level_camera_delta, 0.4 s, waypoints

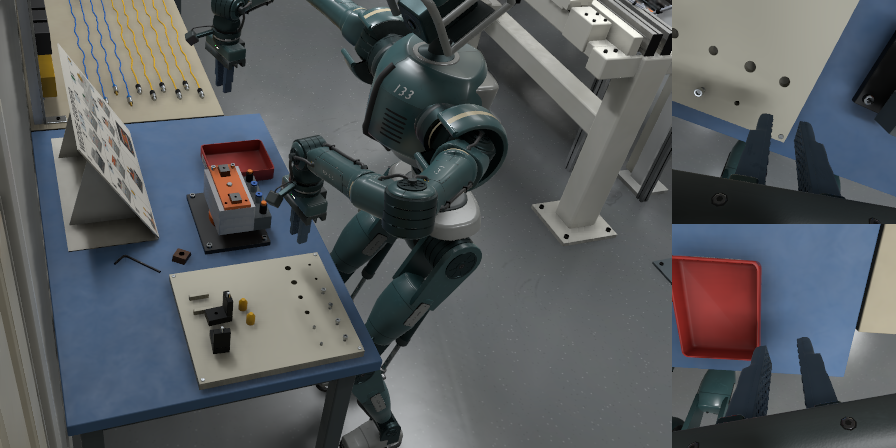R -145 991 1641, -1 100 -1, -60 0 80, 24. L 65 1061 1199, 0 100 0, -52 0 86, 21. Base. Camera 1155, 9 65 76, 99 -13 0

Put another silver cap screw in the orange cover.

R500500500500500500500 L557545425500493500500 B500500500
